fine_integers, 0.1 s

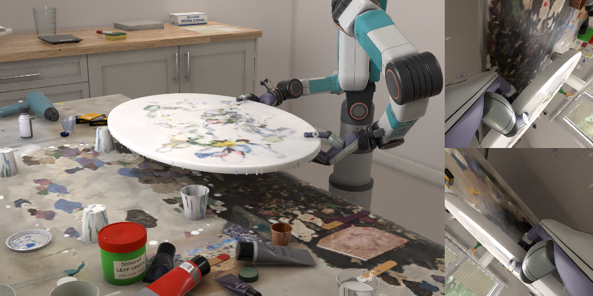R 382 -32 118, 58 72 38, 33 22 -92, 15, tips 16 35 122, 21 66 123, 4 64 123, -13 61 119, -27 60 108. L 146 311 119, 92 5 38, -35 -25 90, 15, tips 17 -34 121, 22 -66 123, 4 -61 123, -13 -57 119, -28 -58 108. Camera 118 1743 593, 17 -93 -33, -98 -18 1
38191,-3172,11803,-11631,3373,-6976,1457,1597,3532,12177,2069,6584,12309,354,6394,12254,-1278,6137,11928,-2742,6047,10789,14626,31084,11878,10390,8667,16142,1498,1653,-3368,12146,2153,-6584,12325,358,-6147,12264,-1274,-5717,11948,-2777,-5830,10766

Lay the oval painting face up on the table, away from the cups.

35540,-5422,9447,-11289,3272,-7124,41,1529,6532,10579,2015,4497,11689,444,5234,11850,-1272,5736,11821,-2754,6062,10779,12237,28812,9317,10182,8362,16277,0,1217,-6440,10558,2017,-4253,11627,436,-5035,11807,-1214,-5491,11831,-2767,-5890,10766
